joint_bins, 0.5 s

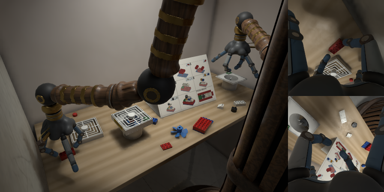R joints 16 -11 15 118 3 -107 -119, 390 -440 969, 0 0 -100, 0 100 0, 42, tips 0 -31 163, 146 0 157, 0 31 163, -146 0 157. L joints 11 8 31 77 -4 -83 -128, 480 540 804, 0 0 -100, -5 100 0, 65, tips 0 42 175, 140 0 163, 1 -42 175, -146 0 157. Torso joints 638. Base. Camera -222 566 1432, 73 -46 -51, -54 -84 -2

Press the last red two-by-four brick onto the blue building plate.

128 128 128 128 128 128 128 55 128 128 128 128 128 128 128 128 128 128 128 128 131 131 128 112 126 141 128 85 128 128 128 128 128 128 128 128 128 128 128 128 128 128 128 128
